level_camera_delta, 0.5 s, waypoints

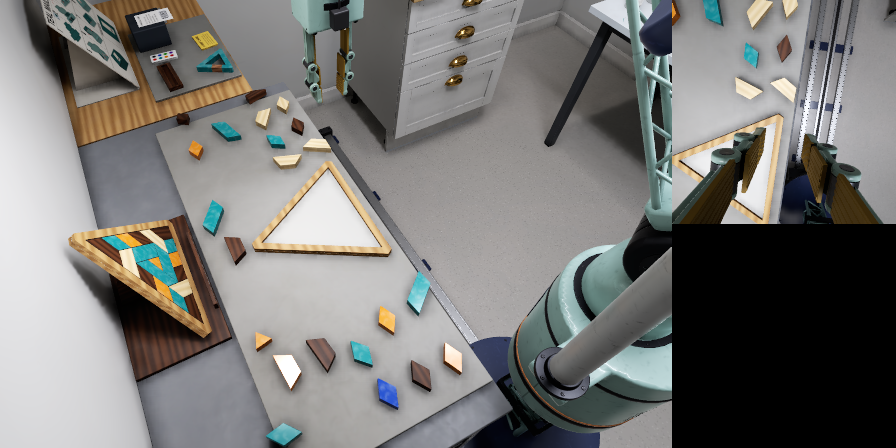R -23 659 849, 0 100 0, 89 0 46, 50. Base. Camera 926, -1 81 58, 100 1 0

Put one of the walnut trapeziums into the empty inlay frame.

R500500500500500500500 B503500580
